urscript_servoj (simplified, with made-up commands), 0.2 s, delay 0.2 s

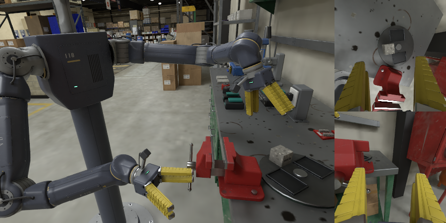R joints 25 24 -56 104 -35 -53 -85, 664 -64 44, 98 20 1, 20 -98 -3, 110. L joints 81 38 -72 82 -148 100 -102, 776 285 191, 42 3 -91, 84 -40 38, 110. Camera 914 -387 480, -62 68 -40, 75 66 -6
right: servoj([0.4296, 0.4121, -0.9725, 1.8147, -0.6134, -0.9311, -1.4783])
right: rq_move(0)
left: servoj([1.4139, 0.6590, -1.2630, 1.4385, -2.5776, 1.7522, -1.7785])
left: rq_move(0)

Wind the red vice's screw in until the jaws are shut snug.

right: servoj([0.3492, 0.2758, -1.0198, 1.7409, -0.7609, -0.9869, -1.4623])
left: servoj([1.4124, 0.6623, -1.2626, 1.4417, -2.5771, 1.7516, -1.7758])
